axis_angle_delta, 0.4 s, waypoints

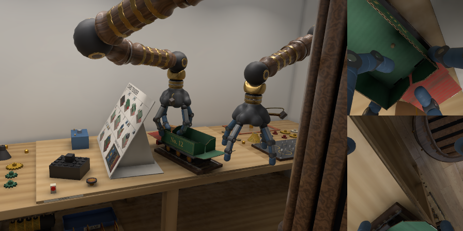R 378 -57 94, 1 0 -100, -26 97 0, 195, tips 0 -107 179, 107 0 179, 2 107 179, -107 0 179. L 632 126 109, 0 0 -100, -25 97 0, 107, tips 0 60 178, 35 0 173, 0 -66 178, -36 0 173. Base. Camera -449 611 479, 88 -39 -25, -39 -92 5

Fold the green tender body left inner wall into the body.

right position: 2.2 0.6 3.6; rotation: -0.27 0.11 -0.96 0.4; gripper: 19.5; thumb: 0.0 0.0 0.0; index: 0.0 0.0 0.0; middle: -0.4 0.0 0.0; ring: 0.0 0.0 0.0
left position: 0.0 -0.1 -0.1; gripper: 9.3; thumb: 0.0 -0.1 0.0; index: 0.7 0.0 0.4; middle: 0.0 0.4 0.0; ring: -0.7 0.0 0.5
base: 0.0 0.0 0.0
